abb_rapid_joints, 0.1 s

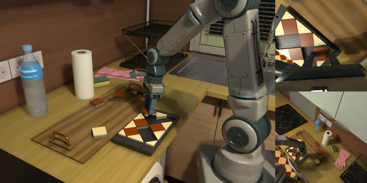R joints 38 10 -2 126 9 41 -69, 372 -228 59, 11 4 -99, 38 -92 0, 49. Torso joints 488. Base. Camera 320 667 559, 10 -90 -43, -99 -12 2
MoveAbsJ [37.8,9.9,-1.8,126.1,9.3,41.1,-69.0], vmax, fine, tool0;
g_MoveTo 48.9;
Set_torso [487.8];
Set_base [0.0,0.0,0.0];

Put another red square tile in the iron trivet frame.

MoveAbsJ [38.1,9.9,-1.7,126.3,9.7,41.1,-69.9], vmax, fine, tool0;
g_MoveTo 38.9;
Set_base [0.2,0.0,0.0];
